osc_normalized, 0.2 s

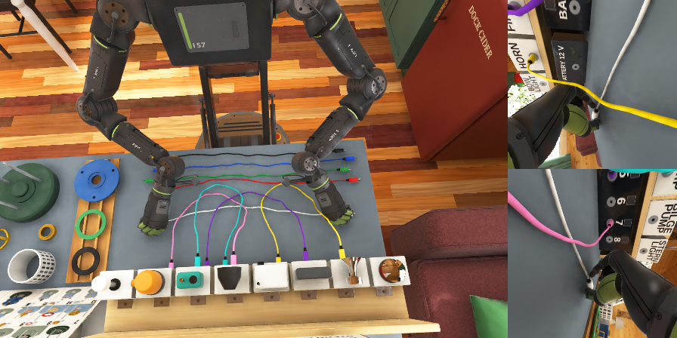R 489 -272 11, 20 -71 -68, 98 21 7, 12, tips 12 28 124, 15 66 126, 6 43 74, -10 40 66, -22 39 59. L 484 346 12, 9 73 -68, -100 5 -7, 11, tips 13 -28 124, 16 -66 125, 7 -43 74, -10 -40 66, -21 -39 59. Base. Camera 706 96 988, -37 -2 -93, 5 100 -4

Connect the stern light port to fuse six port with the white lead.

[0.000, 0.000, 0.000, 0.000, 0.000, 0.000, 0.76, 0.017, 0.004, 0.004, 0.000, 0.000, 0.000, 0.000, 0.000, 0.000, 0.000, 0.000, 0.000, 0.000, 0.000, 0.000, 0.000, 0.000, 0.000, 0.000, 0.000, 0.000, 0.75, 0.012, 0.002, 0.005, 0.000, 0.000, 0.000, 0.000, 0.000, 0.000, 0.000, 0.000, 0.000, 0.000, 0.000, 0.000, 0.000, 0.000, 0.000]
